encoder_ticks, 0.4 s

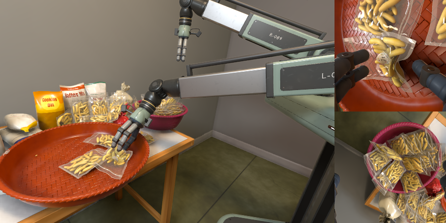R joints 21 109 159 0 -109 -111, 563 -364 345, 0 0 -100, 0 100 0, 126, tips 0 -75 146, 12 74 147, -12 74 147. L joints -24 75 230 -44 -71 117, 719 49 52, 39 55 -74, -4 -79 -61, 55, tips 0 37 146, 12 -34 147, -12 -36 147. Torso joints 613. Camera 536 554 374, 7 -94 -33, -99 -11 9
2283,3286,159,2048,809,788,126,0,-75,146,12,74,147,-12,74,147,1777,2900,230,1547,1239,3382,55,0,37,146,12,-34,147,-12,-36,147,613

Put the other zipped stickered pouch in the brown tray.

2283,3286,159,2048,809,788,126,0,-75,146,12,74,147,-12,74,147,1745,2931,212,1558,1209,3351,58,0,38,146,12,-36,147,-12,-37,146,613
